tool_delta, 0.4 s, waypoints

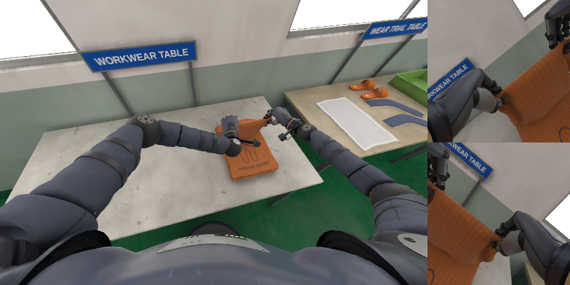R 283 555 544, -27 80 53, -36 -60 72, 4, tips 14 32 125, 22 51 126, 4 50 127, -13 48 122, -28 49 109. L 93 555 497, 2 80 59, -2 59 -80, 3, tips 18 -33 125, 20 -53 126, 4 -50 126, -13 -47 122, -28 -49 110. Base. Head 0 55. Camera 793, 0 82 57, 100 0 0

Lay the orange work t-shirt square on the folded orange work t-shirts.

R526347508509500500496t503522493i498488495m501491495r500499500l500500500 L533651511491500500497t499480493i500513495m501506496r500500500l500500500 E499500
